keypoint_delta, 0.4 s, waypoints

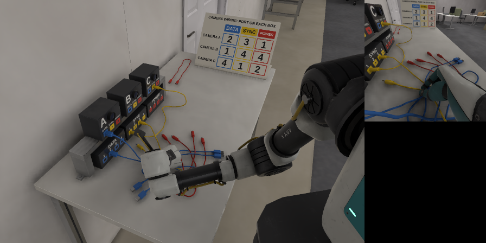R -74 706 676, -37 84 41, 74 0 67, 0, tips 16 38 126, 16 53 126, 6 45 64, -10 43 57, -22 41 52. Base. Camera 722, 0 62 79, 100 -1 0

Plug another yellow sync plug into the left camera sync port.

R500500499500500500500500500t501521493i504481493m500500499r500501499l500500499 B500500500
